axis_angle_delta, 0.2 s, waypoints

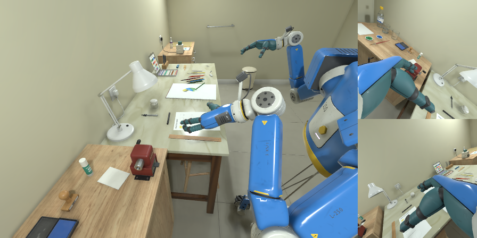R 404 -429 343, 53 74 -42, 83 -56 4, 96, tips 15 -12 123, 21 106 124, 4 106 125. L 534 151 280, 70 -59 -40, -52 -80 29, 96, tips 15 12 123, 21 -106 124, 4 -106 125. Base. Camera 398 599 598, 34 -74 -58, -92 -38 -5

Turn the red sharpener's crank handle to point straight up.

right position: 0.1 0.6 0.1; rotation: -0.94 0.34 -0.01 0.4
left position: 0.1 0.5 -0.2; rotation: -0.90 0.41 -0.12 0.2
base: 0.0 0.0 -0.2
